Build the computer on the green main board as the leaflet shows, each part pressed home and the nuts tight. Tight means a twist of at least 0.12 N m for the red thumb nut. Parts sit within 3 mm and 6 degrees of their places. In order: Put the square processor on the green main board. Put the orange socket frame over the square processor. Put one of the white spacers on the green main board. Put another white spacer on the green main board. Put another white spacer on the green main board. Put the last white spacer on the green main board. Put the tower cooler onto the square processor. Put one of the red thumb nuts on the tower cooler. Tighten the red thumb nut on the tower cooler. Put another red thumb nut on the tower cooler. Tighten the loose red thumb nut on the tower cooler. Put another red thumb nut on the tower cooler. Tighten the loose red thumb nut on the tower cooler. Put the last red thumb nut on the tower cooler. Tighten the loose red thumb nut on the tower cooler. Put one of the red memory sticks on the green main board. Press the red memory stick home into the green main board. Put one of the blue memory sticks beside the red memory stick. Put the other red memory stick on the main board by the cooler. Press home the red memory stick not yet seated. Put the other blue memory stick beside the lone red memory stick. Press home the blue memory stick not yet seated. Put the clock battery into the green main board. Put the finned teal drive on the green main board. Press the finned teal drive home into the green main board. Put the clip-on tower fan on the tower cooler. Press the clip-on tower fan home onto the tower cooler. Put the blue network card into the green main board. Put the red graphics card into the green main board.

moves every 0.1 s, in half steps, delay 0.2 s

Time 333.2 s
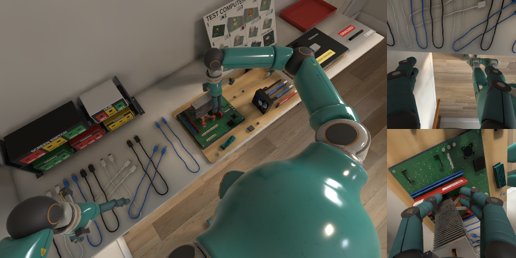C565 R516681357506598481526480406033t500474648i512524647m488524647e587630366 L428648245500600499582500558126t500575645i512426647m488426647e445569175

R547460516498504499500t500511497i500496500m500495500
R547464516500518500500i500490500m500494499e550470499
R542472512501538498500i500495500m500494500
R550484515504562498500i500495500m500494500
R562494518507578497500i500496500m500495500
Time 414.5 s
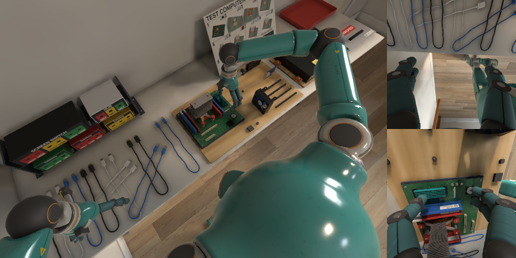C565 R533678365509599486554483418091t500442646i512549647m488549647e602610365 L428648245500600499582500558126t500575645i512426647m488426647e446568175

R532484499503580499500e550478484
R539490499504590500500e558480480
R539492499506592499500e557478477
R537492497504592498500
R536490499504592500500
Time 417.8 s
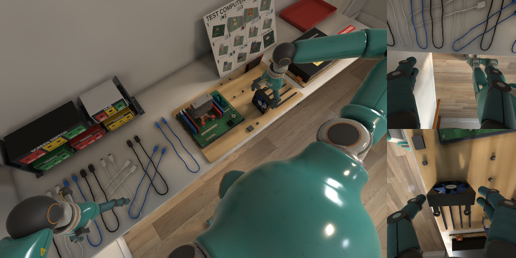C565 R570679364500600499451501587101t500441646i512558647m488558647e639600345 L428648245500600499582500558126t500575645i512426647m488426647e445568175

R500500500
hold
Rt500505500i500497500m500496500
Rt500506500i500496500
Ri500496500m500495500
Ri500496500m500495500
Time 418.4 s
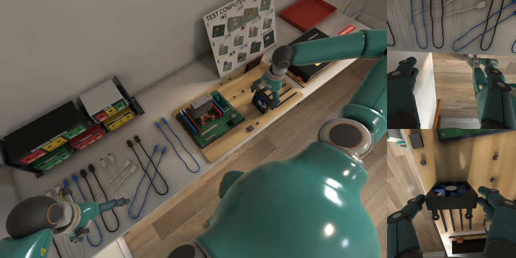C565 R570680364500600500451500587097t500443646i512557647m488557647e639599345 L428648245500600499582500558126t500575645i512426647m488426647e446568175

Ri500496500m500495500
Rt500501500i500496500m500495500
Rt500502500i500495500m500499500
Rt500498500m500501500
Rt500500499i500500499m500499500
Rt500508500i500495500m500493500
Rt500517500i500488500m500487500
Rt500522499i500483500m500483499
Rm500483500
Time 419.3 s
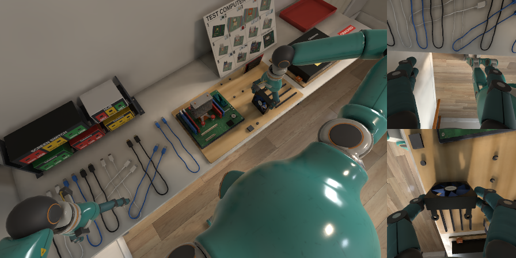C565 R570680364500600500451500587087t500447645i512550646m488550647e639599345 L428648245500600499582500558126t500575645i512426647m488426647e446568175

Rt500522498i500482499m500481499
hold
Rt500522499
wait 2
R500496500
R500492500
R500486500
R499478497
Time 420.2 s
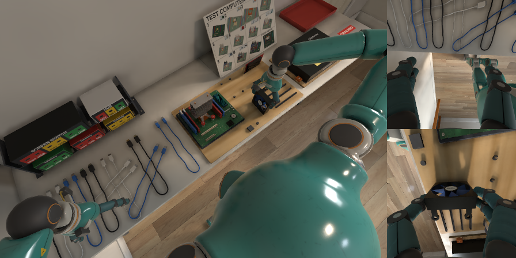C565 R570679364500600500451500587084t500448645i512549646m488549647e639599345 L428648245500600499582500558126t500575645i512426647m488426647e446568175

R490462494500490500500
R473450487500476500500
R442456472500450500500
R414472460500426500500
R400482453500414500500
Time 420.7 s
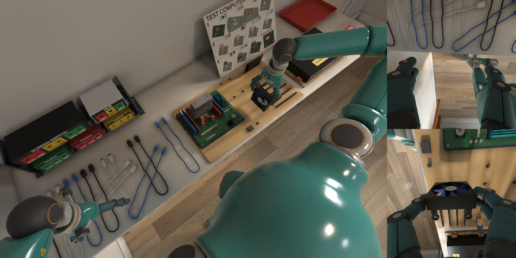C565 R566671362500600500440500580084t500448645i512549646m488549646e639597345 L428648245500600499582500558126t500575645i512426647m488426647e446568175

R398482452500414500500
R401482451500414500500e398502549
R400480453500414500500
R401482454500414500500
R403484455500416500500
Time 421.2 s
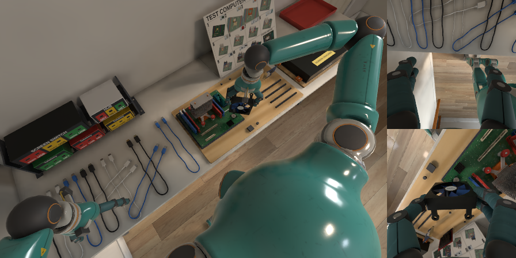C565 R537664347500600500400500505084t500448645i512549646m488549646e610599361 L428648245500600499582500558126t500575645i512426647m488426647e445568175

R403484462500420500500
R406488476500430500500e397502506
R421496509500458500500e426500501
R439504537
R462506537
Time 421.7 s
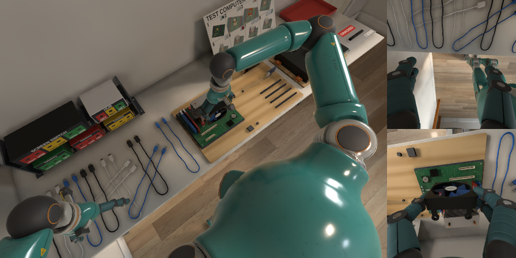C565 R512661340501600500417500444084t500448645i512549646m488549646e582601365 L428648245500600499582500558126t500575645i512426647m488426647e445568175

R482506521
R493502507
hold
hold
hold
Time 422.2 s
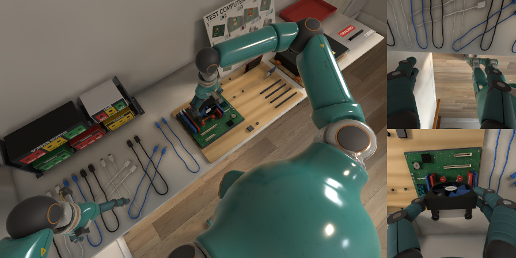C565 R506663346500600500417500444084t500448645i512549646m488549647e579603365 L428648245500600499582500558126t500575645i512426647m488426647e445568175

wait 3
R499502502502500501500
R495504504
R493506503504500500500
R494506501
R497506501
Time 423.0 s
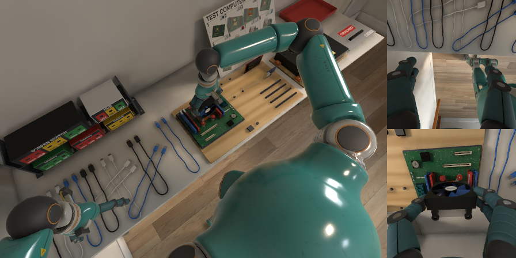C565 R505663346500600502417501444084t500448645i512549646m488549647e578603365 L428648245500600499582500558126t500575645i512426647m488426647e445568175

R500508500
R500510500
R500510500
R500512500
R500514500
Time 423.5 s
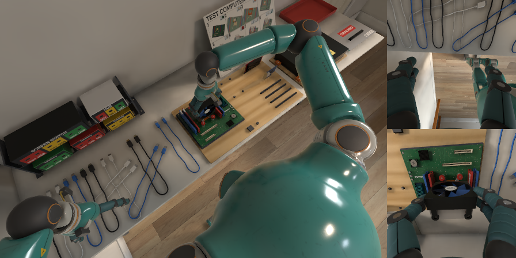C565 R505665346499600502417501444084t500448645i512549646m488549646e578604365 L428648245500600499582500558126t500575645i512426647m488426647e445568175

R500514500
R499500502
hold
hold
hold
hold
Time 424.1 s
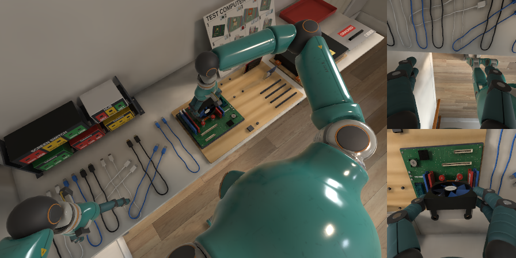C565 R505665346500600502417501444084t500447645i512549646m488549646e578604365 L428648245500600499582500558126t500575645i512426647m488426647e445568175

hold
hold
R499502502501502498500
R497504501
R498504499
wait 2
R501504498
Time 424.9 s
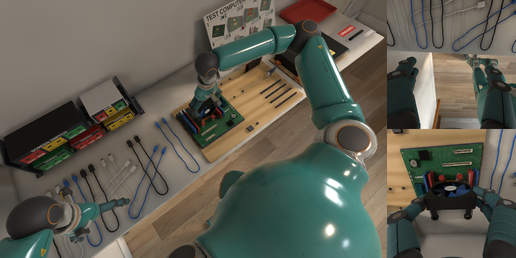C565 R505665346500600502417501444084t500447645i512549646m488549646e577604365 L428648245500600499582500558126t500575645i512426647m488426647e445568175

R500504500
hold
R499504502
R499506502
R499510502
R498514499
R498514499500502500500
R500514500
R500514500i500484500m500484500
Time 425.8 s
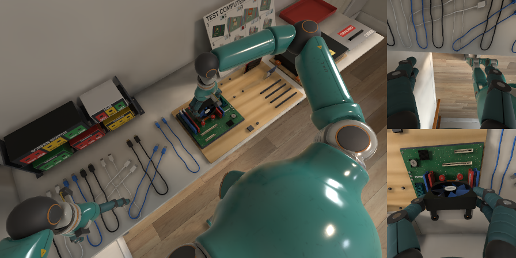C565 R505666346500600503417501444084t500447645i512548646m488548646e577604365 L428648245500600499582500558126t500575645i512426647m488426647e445568175

hold
R499500502500500500500
hold
hold
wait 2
R500500500500500500500
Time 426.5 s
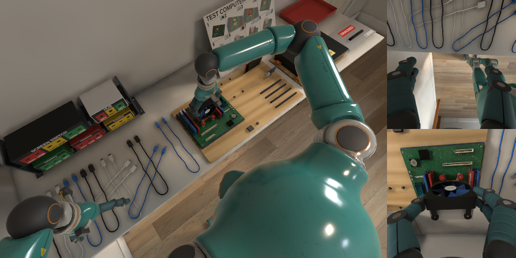C565 R505666346500600503417501444084t500447645i512549646m488549647e577604365 L428648245500600499582500558126t500575645i512426647m488426647e445568175

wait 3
Rt500519500i500487500m500486500
Rt500507500i500495500m500495500
Rt500499500i500501500m500501500
Rt500498500i500502500m500502500
Rt500497500i500503500m500503500
Rt500496500i500504500m500504500
Rt500495500i500506500m500505500
Rt500498500
hold
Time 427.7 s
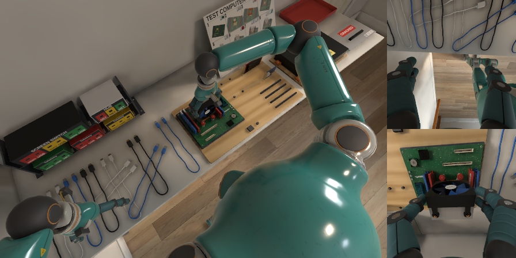C565 R505666347500600503417501444093t500443645i512553647m488553647e578604365 L428648245500600499582500558126t500575645i512426647m488426647e445568175

Rt500501500i500501500
Rm500501500
R500494500500502500500
R500484500498502499500
R500468500496500500500
R498458499493498500500
R494462498
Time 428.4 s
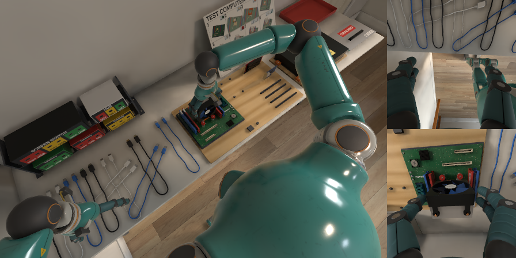C565 R505663346500600502417501444098t500442645i512557647m488556647e578603365 L428648245500600499582500558126t500575645i512426647m488426647e445568175

R489474495
R473490487
R455500481
R446506477
R448510477
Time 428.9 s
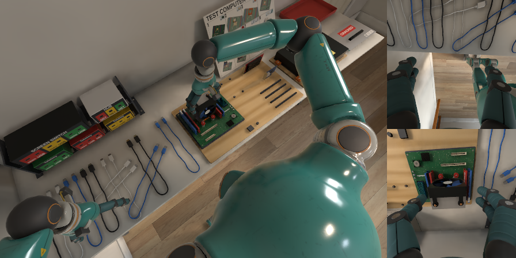C565 R501656344500600499417500444098t500442645i512557647m488556647e572601363 L428648245500600499582500558126t500575645i512426647m488426647e445568175

R467512484
R487512494
R500510500
R502510501
R502516501e502500501
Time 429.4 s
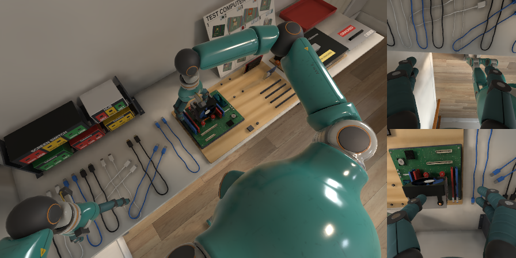C565 R492659340500600499417500444098t500442645i512557647m488556647e564603362 L428648245500600499582500558126t500575645i512426647m488426647e445568175

R500522500
R500524500
R502530501t500502501
R503530502
R503528502t500504502
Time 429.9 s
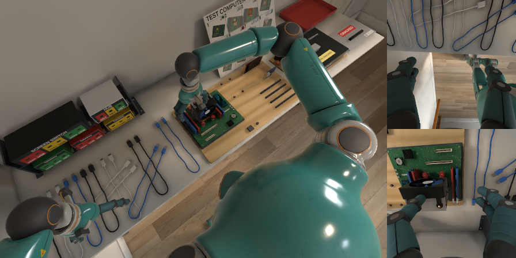C565 R492661340501600501417502444100t500440644i512557647m488556647e563603361 L428648245500600499582500558126t500575645i512426647m488426647e446568175

hold
Rt500505502
Rt500506502
Rt500507503
hold
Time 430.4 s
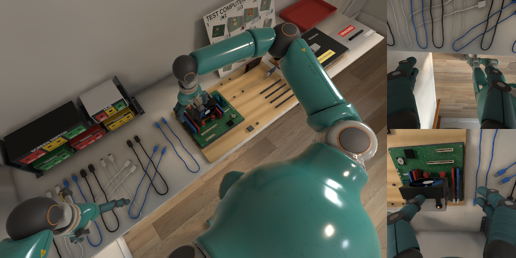C565 R492661340504600503418504444099t500440645i512557647m488556647e561602361 L428648245500600499582500558126t500575645i512426647m488426647e445569176

R505532503t500507503
R503538502t500508502
hold
R505538503t500509502
hold
Rt500510502
hold
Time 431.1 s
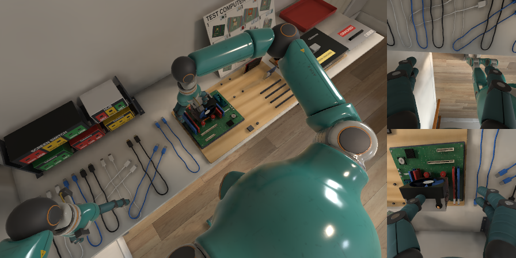C565 R492662340505600504418506444099t500440645i512557647m488556647e560602360 L428648244500600499582500558126t500575645i512426647m488426647e445568176

Rt500511502
R505532503
R505510503
R503484502t500511503
R502468501
R502458501t500505500i500496500m500497500
R513458506497506505500t500506498i500488500m500489500
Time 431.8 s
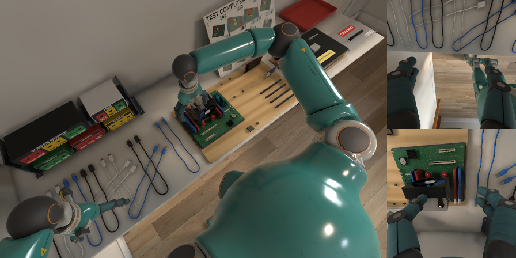C565 R492660341503600501417503444090t500449647i512557647m488556647e563602361 L428648245500600499582500558126t500575645i512426647m488426647e446569176

R528458520499514502500t500504498i500488500m500489500
R555480540498526499500t500504499i500488500m500489500e562486511
R580506558498538499500t500503500i500488500m500489500e592496516
R595522567500544500500t500504500i500488500m500488500e603504513
R596526568500544500500t500505500i500488500m500488500e604508507
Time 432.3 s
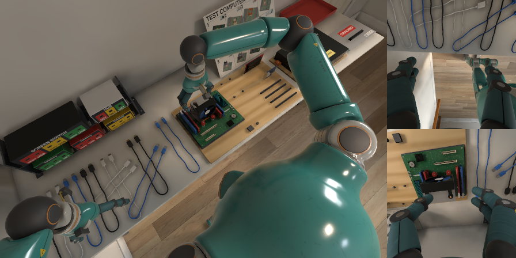C565 R501651347501600499410500456071t500456646i512543647m488544647e577598363 L428648245500600499582500558126t500575645i512426647m488426647e446568175

R596522568500544500500t500509500i500488500m500488500e600508499
R595524567499544497500t500511500i500488500m500488500e594508493
R595522567499546497500t500512500i500488500m500487500e591504487
R595524567499546497500t500513500i500488500m500487500e584504483
R596522568501544498500t500513500i500495500m500494500e581502478
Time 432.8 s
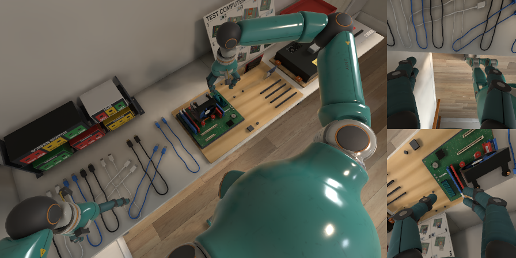C565 R527657365501600499400501496043t500467646i512526647m488527647e604600363 L428648245500600499582500558126t500575645i512426647m488426647e446568175

R595522567501544498500t500506500e573502475
R593524566500544500500t500510497i500492498m500491498e564500474
R595524567501544498500t500504500i500498500m500497500
R596522568501544498500t500509497i500494498m500494498
R596522568501546498500t500500501i500501501m500502501
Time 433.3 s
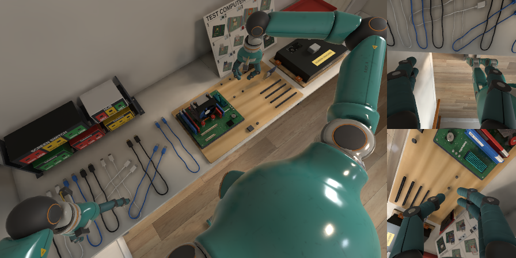C565 R553663384501600499407501538016t500482645i512516646m488515646e623600356 L428648245500600499582500558126t500575645i512426647m488426647e446568175

R593522566501546498500
R593524566501544498500m500503501
R591528565501542498500i500501500
R585534561500540500500t500499500
R552538538500524500500
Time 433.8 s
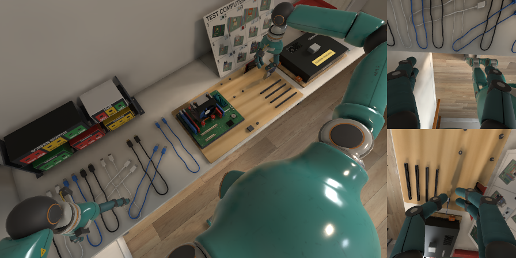C565 R578669402502600498431502573015t500484645i512515647m488516647e632602352 L428648245500600499582500558126t500575645i512426647m488426647e446568175

R519536512501508498500
R500522500
R498508499
hold
hold
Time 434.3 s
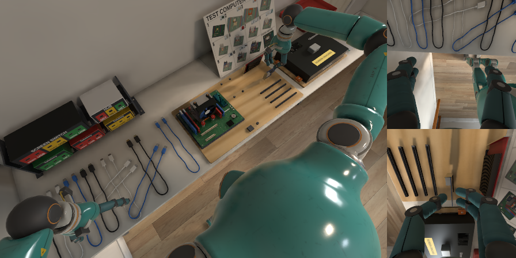C565 R588677409502600498443503582016t500483645i512516646m488516647e632604352 L428648245500600499582500558126t500575645i512426647m488426647e446568175

hold
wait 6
R502518501499500502500
R503536502498500503500
R503538502
R500530500
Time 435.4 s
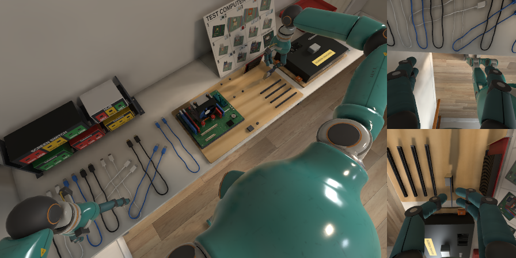C565 R588679409501600498443503582016t500483645i512516646m488516647e632605352 L428648245500600499582500558126t500575645i512426647m488426647e446568175

R498520499
R500512500
hold
hold
Rt500504500i500496500m500495500
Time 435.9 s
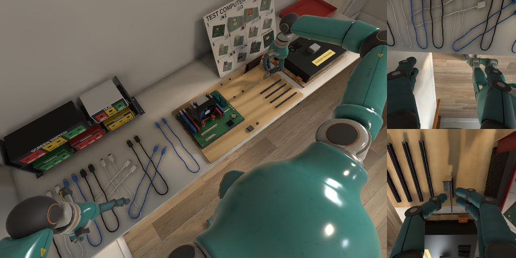C565 R588685409501600497443503582016t500483645i512516646m488516647e631607353 L428648245500600499582500558126t500575645i512426647m488426647e446568175

Rt500505500m500494500
Rt500505500i500495500
Rt500505500i500495500m500494499
Rt500505500i500495500m500494500
Rt500505500i500495500m500495500
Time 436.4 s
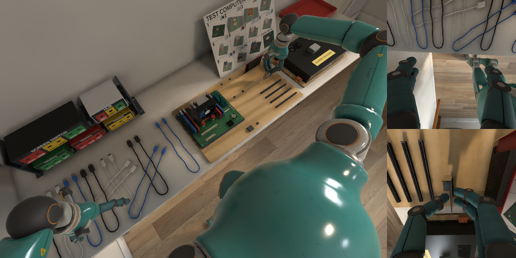C565 R588685409500600497443503582005t500488645i512511647m488510647e631607353 L428648245500600499582500558126t500575645i512426647m488426647e446568175

Rt500505500i500495500m500496500
Rt500503498i500498499m500497498
Rt500509495i500494497m500493496
Rt500514492i500490494m500489494
Rt500515492i500489494m500488494
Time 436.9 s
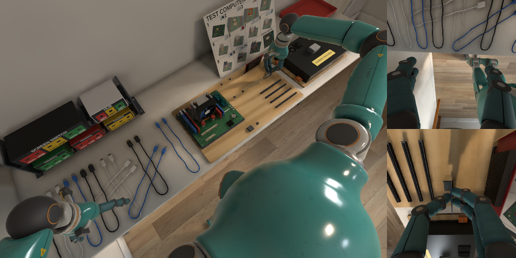C565 R588685409500600497443502582000t500492645i512507646m488507647e631606353 L428648245500600499582500558126t500575645i512426647m488426647e446568175

hold
R500496500i500490496e499494502
R500492500e499492497
R500486500e498492496
R498484496
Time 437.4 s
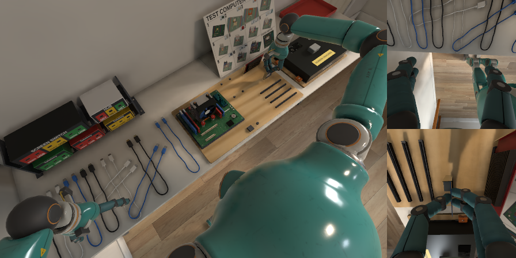C565 R588684409500600498443502582000t500493645i512506646m488506646e631605353 L428648245500600499582500558126t500575645i512426647m488426647e445568175

R482472479
R463466458
R439472433
R423480416498502499500
R414484408
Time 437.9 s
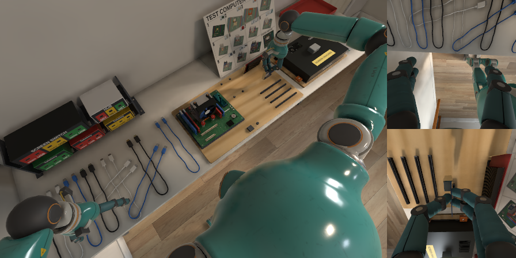C565 R580678401501600498443502582000t500493645i512507646m488506646e633603351 L428648245500600499582500558126t500575645i512426647m488426647e445568175

R412484407
R417484407e473492513
R416486404
R415484406498500499500
R414484408
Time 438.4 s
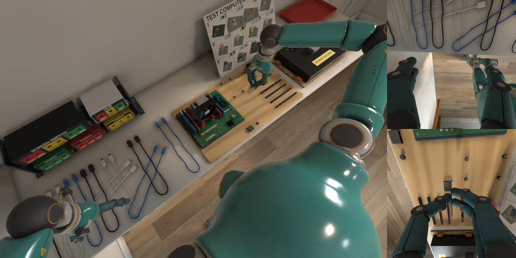C565 R558674375501600497443503582000t500493645i512507646m488506646e627601354 L428648245500600499582500558126t500575645i512426647m488426647e445568176

R416486409
R416484409
R415484406e409494528
R415484406
R415484406498500499500
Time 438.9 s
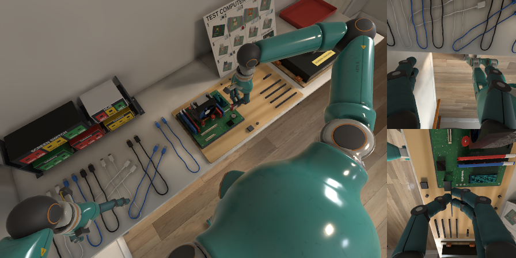C565 R535669350502600497443504582000t500493645i512507646m488506646e607602363 L428648245500600499582500558126t500575645i512426647m488426647e446568175

R415486406
R416494411
R424508421e391502492
R451538457i500489495e431516494
R478564491e471532501
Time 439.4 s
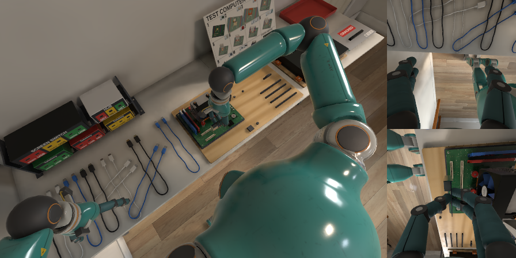C565 R513667325503600496443505582000t500493645i512507646m488506646e576602364 L428648245500600499582500558126t500575645i512426647m488426647e445568175

R496556507
R498530506
R499512502
R500504500
hold
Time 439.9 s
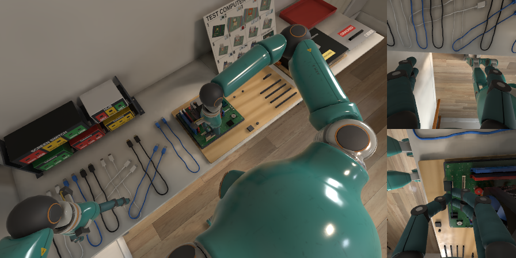C565 R510678324503600496443505582000t500493645i512507646m488506646e572607364 L428648245500600499582500558126t500575645i512426647m488426647e445568175

hold
hold
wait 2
R501502498502500504500
R502504497510498511500
R502506497511496512500
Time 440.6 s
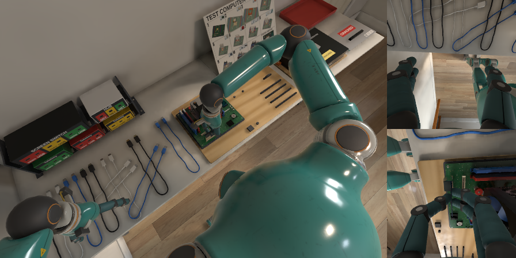C565 R510678324502600497443504582000t500493645i512507646m488506646e572607364 L428648245500600499582500558126t500575645i512426647m488426647e445568175

R501504498506498509500
R500506500
R500508500
R500510500
R501512498
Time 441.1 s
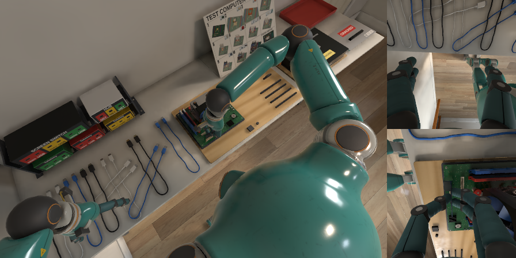C565 R510680324495600502442496582000t500493645i512507646m488506646e573608365 L428648245500600499582500558126t500575645i512426647m488426647e445568175

R501510498
hold
hold
R500508500t500517491i500485492m500486493
R500512500t500528482i500476486m500477487
R500516500t500534475i500472482m500472483
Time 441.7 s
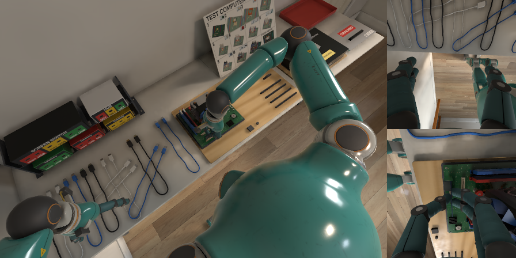C565 R510682324495600502442496581000t500493644i512506646m488506646e573609365 L428648245500600499582500558126t500575645i512426647m488426647e445568175

R500522500i500472482m500472483
R500528500t500534475i500472484m500471483
R502532501
hold
hold
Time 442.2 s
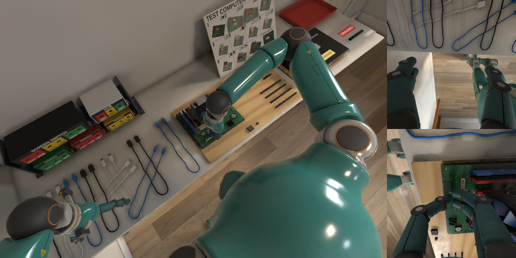C565 R510683324495600502442495581000t500494643i512506645m488505645e573610365 L428648245500600499582500558126t500575645i512426647m488426647e445568175

hold
R502514501
R502500501t500526483i500479489m500478488
R500500500t500510496i500492497m500492497
R500500500t500499500i500500499m500501500
Rt500498500i500502500m500502500
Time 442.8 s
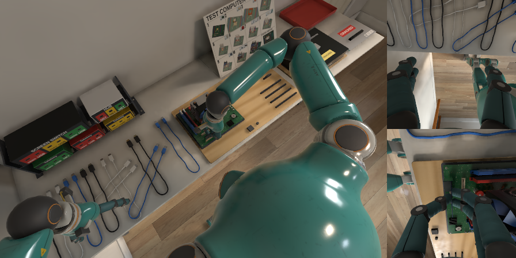C565 R510682324495600502442496581000t500494644i512506645m488506646e573610365 L428648245500600499582500558126t500575645i512426647m488426647e445568175

Rt500497499i500503499m500503499
hold
Ri500502500m500502500
Rt500499500i500502500m500503500
R500498500t500497501i500503501m500503501
R500488500t500496502i500503501m500503501
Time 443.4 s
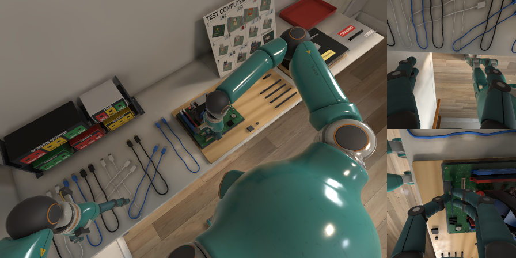C565 R510682324496600502442496581003t500490643i512510645m488510645e573609365 L428648245500600499582500558126t500575645i512426647m488426647e445568175

R500476500
R502458497t500497501i500502501m500502501
R505442496t500494501i500505501m500505501e506458494
R502428497t500492500i500508500m500508500
R503422502i500507500m500507500
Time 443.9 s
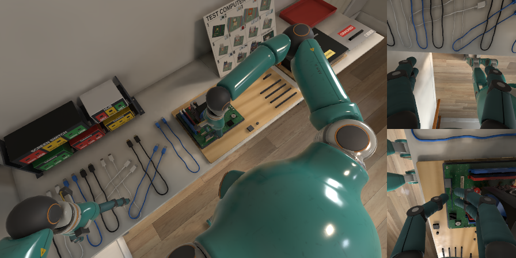C565 R510673324495600502442496581012t500485645i512514646m488514647e574604364 L428648245500600499582500558126t500575645i512426647m488426647e445568175

R516422527502500501500
R534434555
R548468580504500500500
R558504596504500500500
R562520601503500502500
